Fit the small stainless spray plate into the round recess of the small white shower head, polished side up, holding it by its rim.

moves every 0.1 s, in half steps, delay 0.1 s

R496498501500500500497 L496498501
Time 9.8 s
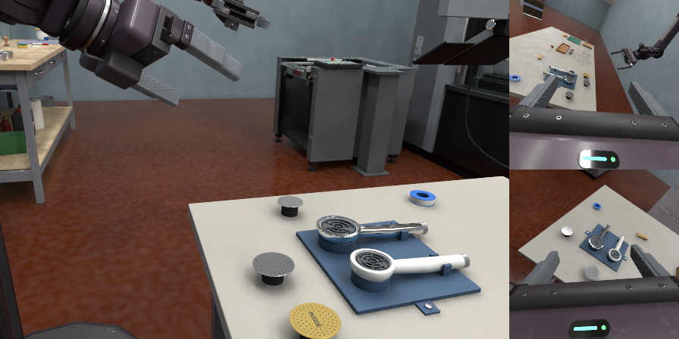C521 R485522375572550549569461439110e429413347 L494501510524507403409467475110e395478576

R504506511499502504500
R517520528499508511491
R529532545498512515500
R538542559498516521485
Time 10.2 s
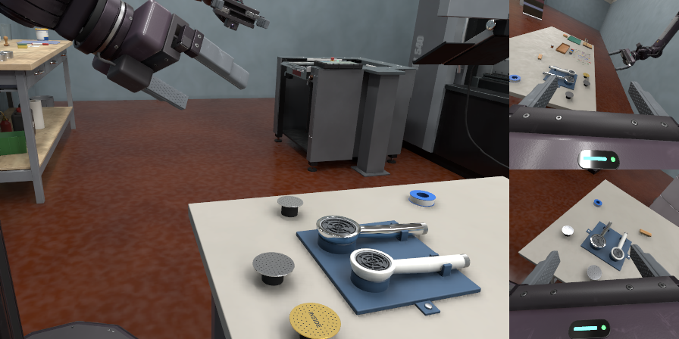C521 R488525379571554546568464436102e430413347 L493501510524507403409467475110e395478576

R542546566499518523500
R541546569499518523494
R540546567498518526500
R538548568498518526495
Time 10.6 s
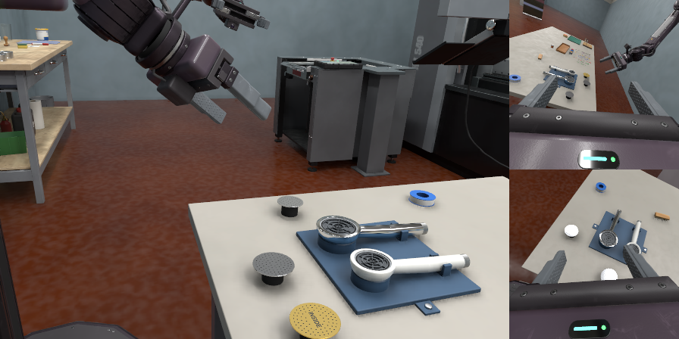C521 R497536394565567536565476428088e435419345 L494501510524507403409467475110e395478576

R538548566497518524500
R539550563497518524494
R538552561497520524500
R538554561498520526497
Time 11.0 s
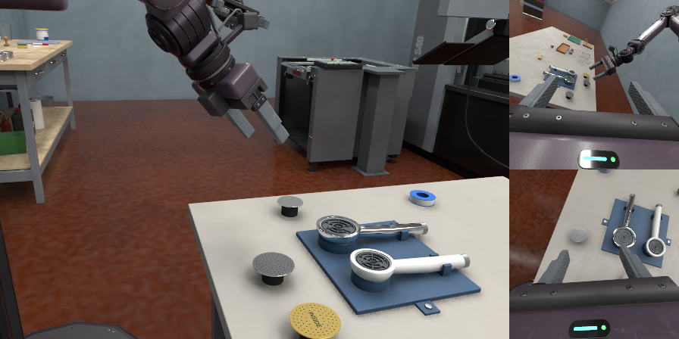C521 R507548408556578526557486419077e443436340 L493501510524507403409467475110e395478576

R537558558498518526500
R533564552497518524500
R527568546499516523500
R522568537498516521500
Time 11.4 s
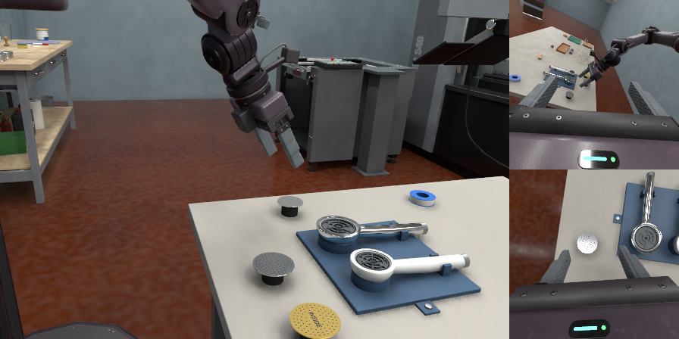C521 R515560420546587519548494412074e453469342 L494501510524507403409467475110e395478576

R515560527497514518500e533576552
R507548515498510515500e523548541
R504528505
R498510501499502503500
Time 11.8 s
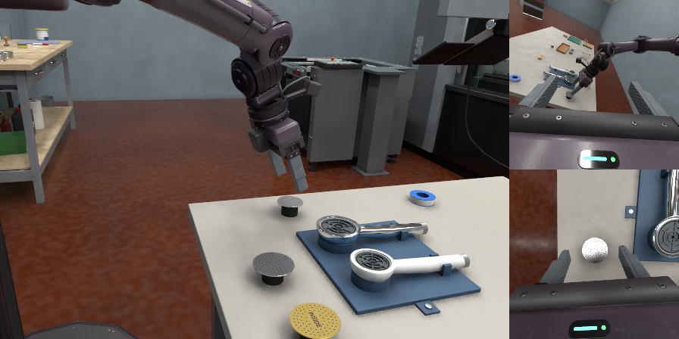C521 R520573426534593514539499408074e459486353 L494501511524507403409467475110e395478576

hold
R498498501500500500500
hold
hold
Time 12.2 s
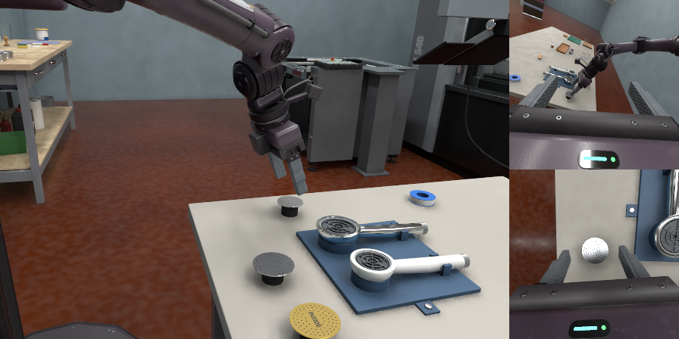C521 R520575426533593513538500408074e459488354 L493501510524507403409467475110e395478576

hold
hold
R495498497
hold
hold
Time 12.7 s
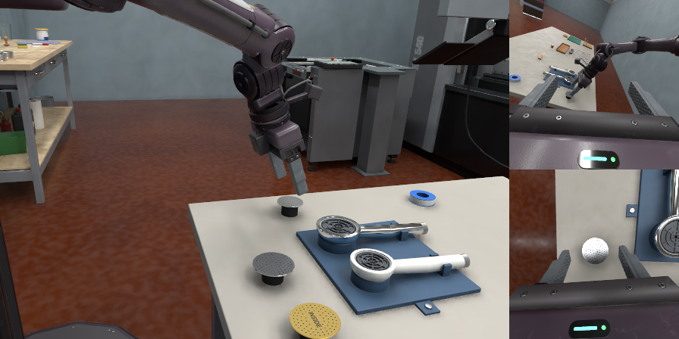C521 R520575426533593513538500408074e459488354 L494501510524507403409467475110e395478576

R498498501500500500497
R501508502
R503520501499500503500
R504526501499500504500
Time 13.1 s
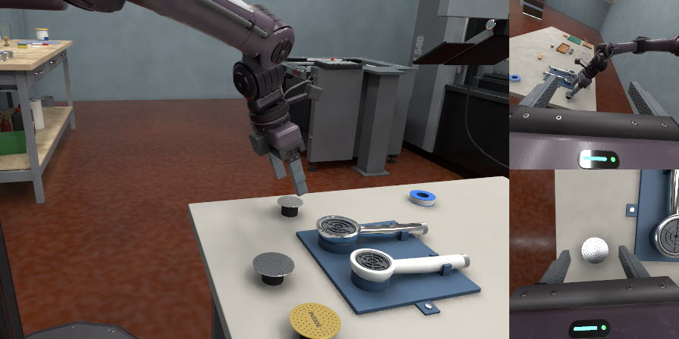C521 R520576426533594513538500408074e459488354 L493501510524507403409467475110e395478576

R505526503499500504500
R503524503501500502497
R503516501
R498510501500500500497
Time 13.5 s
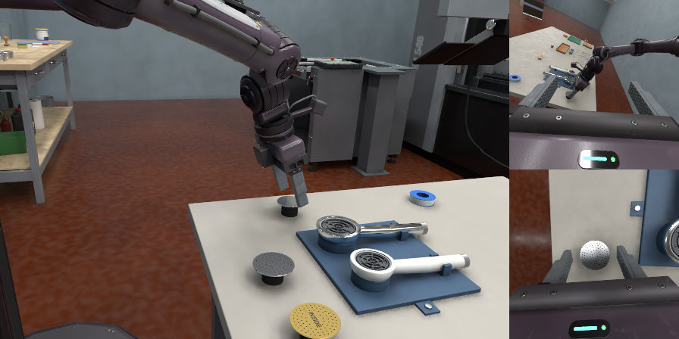C521 R521582426530595513538500408068e460491357 L494501510524507403409467475110e395478576

R497504499
R497500499499500498497
hold
hold
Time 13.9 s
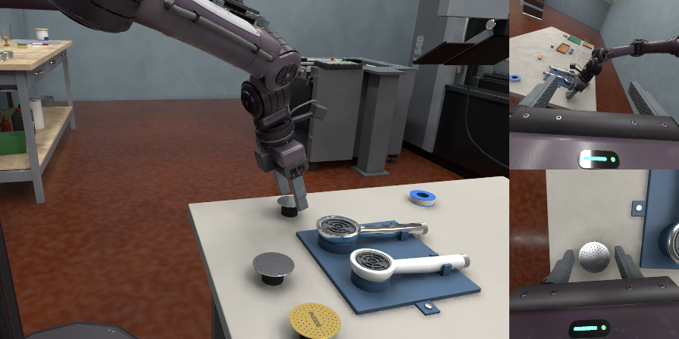C521 R521583426530594513538500408062e460492357 L493501510524507403409467475110e395478576

R498498501500500500497
hold
R498498501500500500497
hold
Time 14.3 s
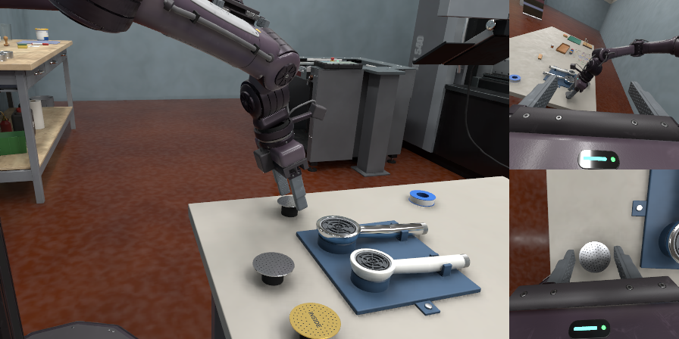C521 R521583427530594513538500408059e460492357 L494501510524507403409467475110e395478576

R497498499500500500497
hold
R497498499500500500497
hold
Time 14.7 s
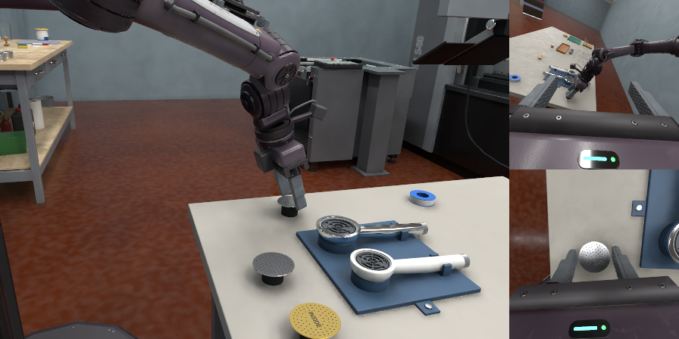C521 R521583426530595513538500408053e460492357 L494501510524507403409467475110e395478576

R498498501500500500497
hold
hold
hold
R499484498500502500500
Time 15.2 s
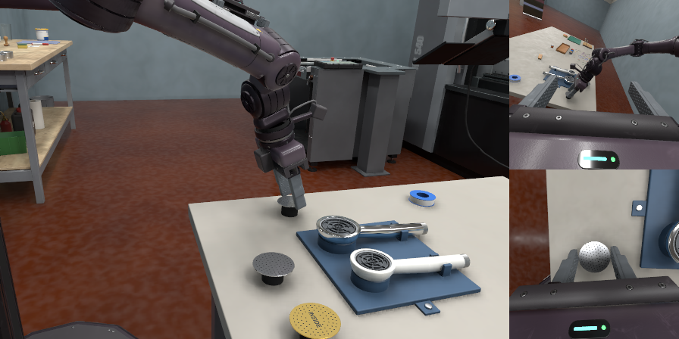C521 R521583426530595513538500408049e460492357 L494501510524507403409467475110e395478576

R502466493500506500500
R510446472499512498500
R520434450499516498500
R528446428500518500500
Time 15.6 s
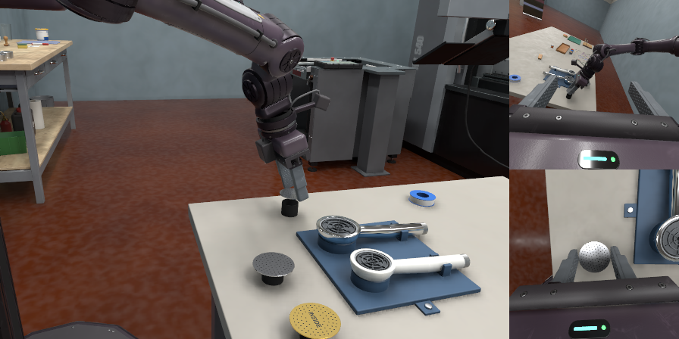C521 R523577424531594511534500406049e460489355 L494501511524507403409467475110e395478576

R534466414501520502500
R538482408500518500500
R539492406500518500500
R538496406500518500500
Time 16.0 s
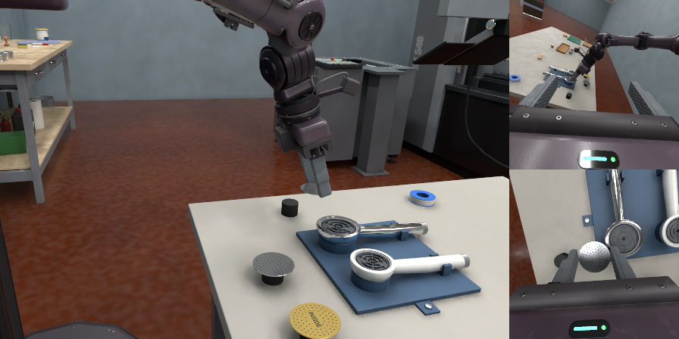C521 R530568406532594507520500402049e458480349 L493501510524507403409467475110e395478576

R536500407498518501500
R536504407498518501500
R536508409499518498500
R532518421499516498500
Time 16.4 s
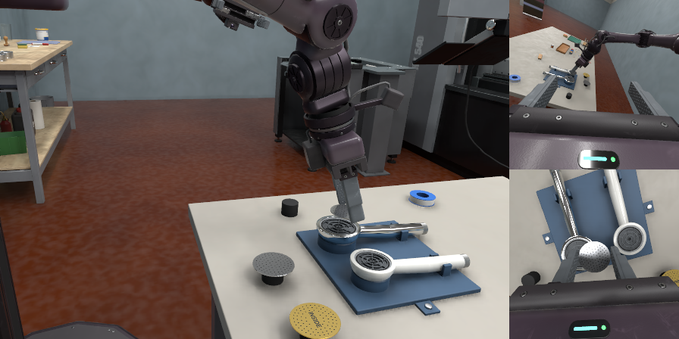C521 R540569385532595502506500400049e457476347 L494501510524507403409467475110e395478576

R524526438500514500500
R514526464499510498500
R504524486499506498500
R497514497498504501500
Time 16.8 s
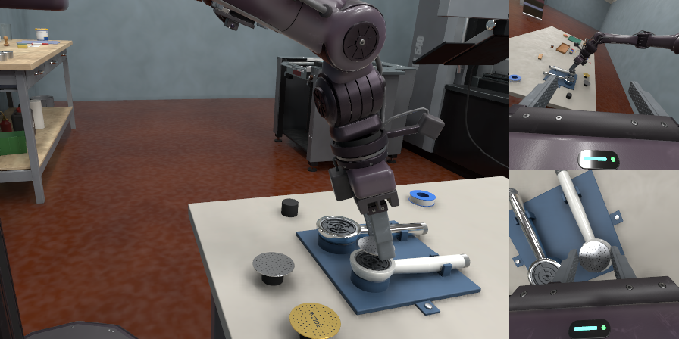C521 R546574371532595499496500400049e458479348 L494501510524507403409467475110e395478576

hold
hold
hold
hold
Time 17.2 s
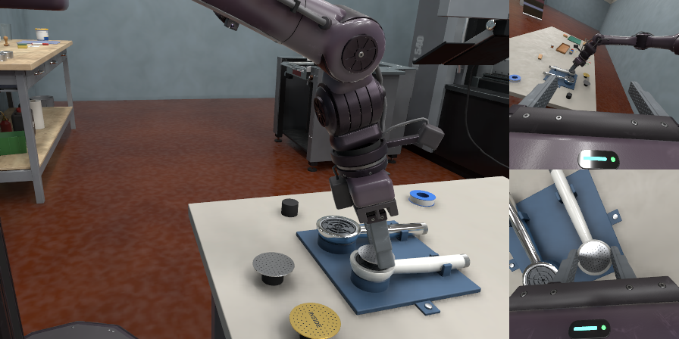C521 R546576370532595498494500400049e458480349 L494501510524507403409467475110e395478576

hold
hold
R496496501
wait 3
R494500502
R490504503
R492506502
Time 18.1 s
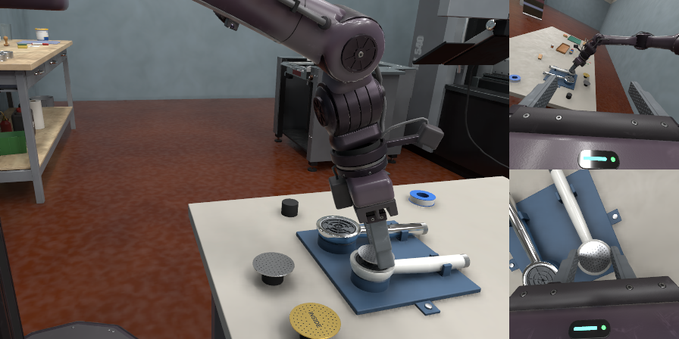C521 R546577370532595498494500400049e458480349 L494501510524507403409467475110e395478576

R496504501501500497500
R496502501
R496502501500500500500
hold
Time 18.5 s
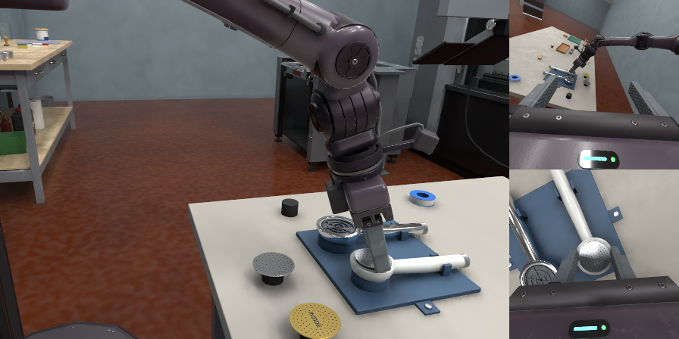C521 R545578371533594498494500400049e457480349 L494501510524507403409467475110e395478576

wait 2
R498496501
R498494501
R498496501
R499500503
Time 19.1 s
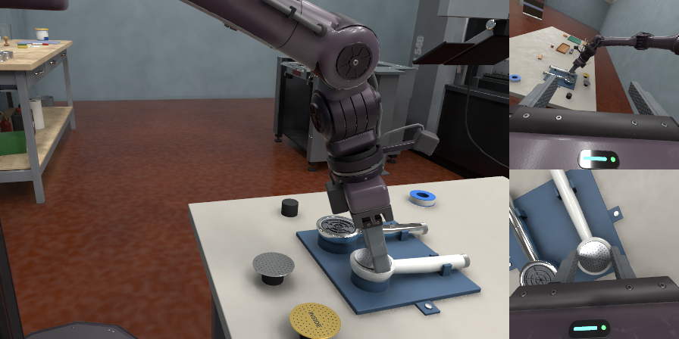C521 R545578371532595498494500400049e458481349 L494501510524507403409467475110e395478576

hold
hold
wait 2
R496496499
R496494499
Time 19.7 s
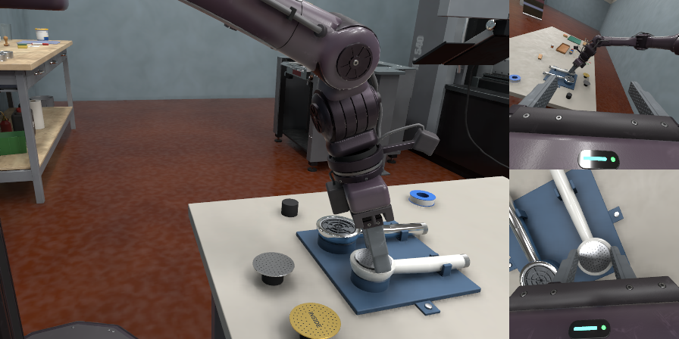C521 R545578371533595498494500400049e458481349 L494501510524507403409467475110e395478576

R497496499
R498500501
hold
hold
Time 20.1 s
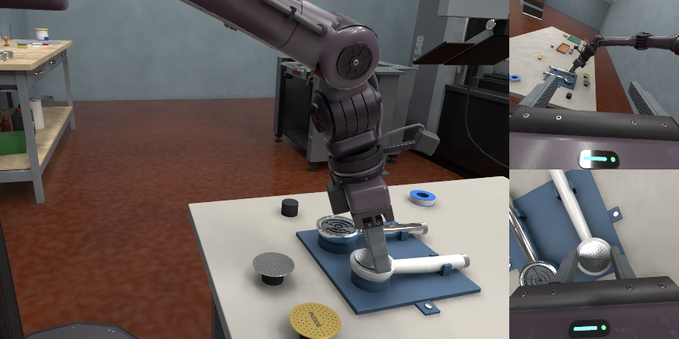C521 R545578370532595498494500400049e458481349 L494501510524507403409467475110e395478576

R496498501500500500508
hold
hold
hold
hold
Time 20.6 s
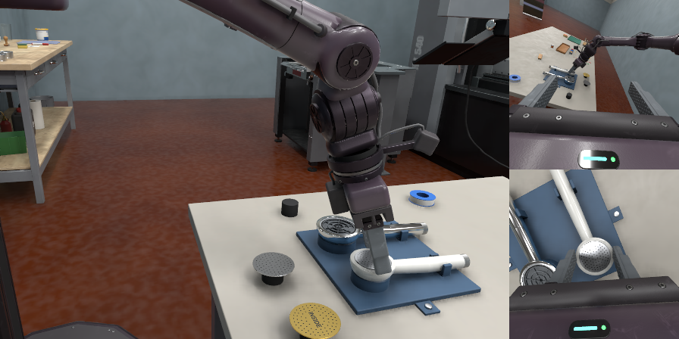C521 R545578371532595498494500400057e458481349 L494501510524507403409467475110e395478576

hold
R497496499
R497486499
R498470501499500498517
R494454502
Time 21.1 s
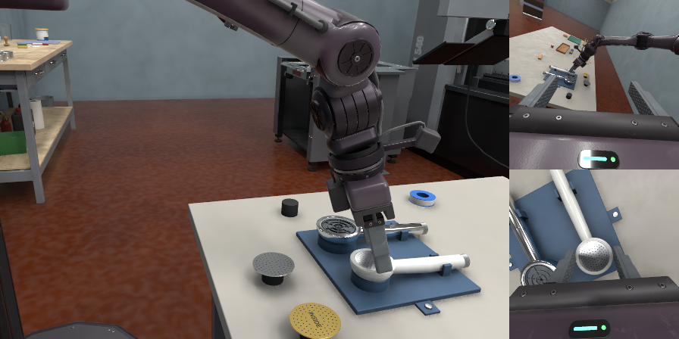C521 R545577370533595498494500400057e458480349 L494501510524507403409467475110e395478576

R488444502501500497539
R484436503501500496500
R478432503499500496540
R473436502499500496540
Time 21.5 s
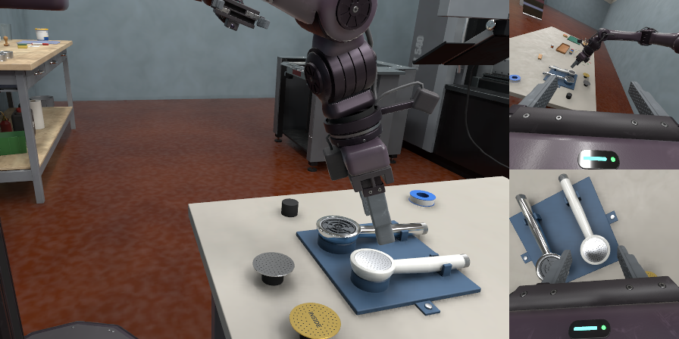C521 R544566371535594498494500400070e455472345 L494501510524507403409467475110e395478576

R473442502
R477452501501500497500
R482464502
R488480502
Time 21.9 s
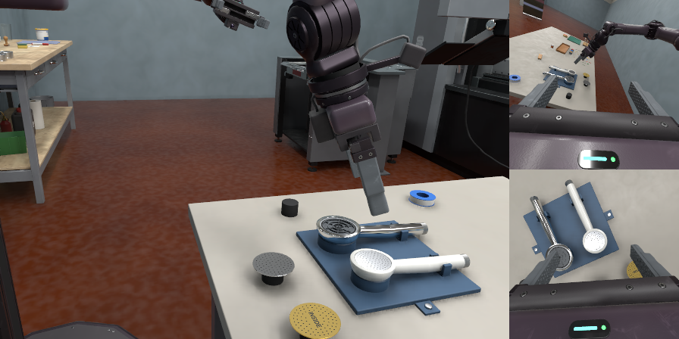C521 R538553371537593498494500400110e451460341 L493501510524507403409467475110e395478576

hold
hold
hold
hold
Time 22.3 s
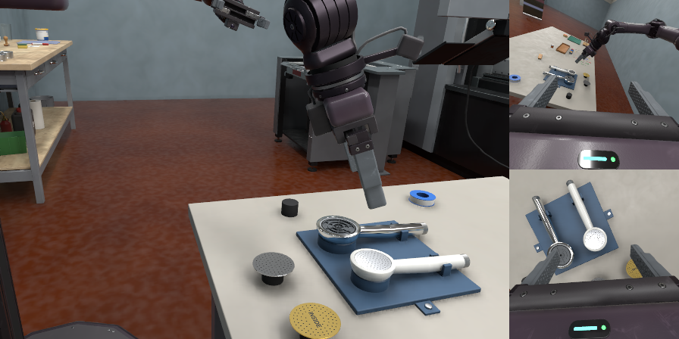C521 R538551371537593498494500400110e450458340 L494501510524507403409467475110e395478576

hold
hold
hold
hold
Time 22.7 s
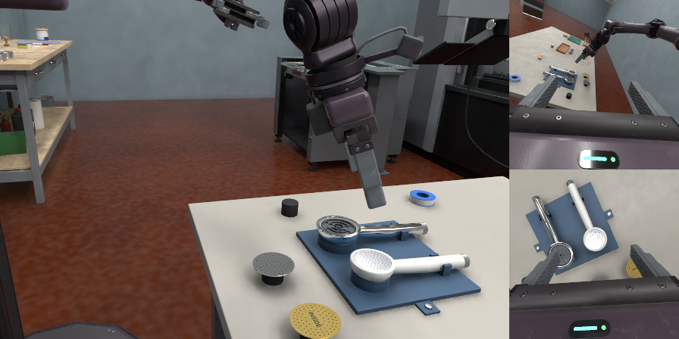C521 R538551371537593498494500400110e450458340 L494501510524507403409467475110e395478576

hold
hold
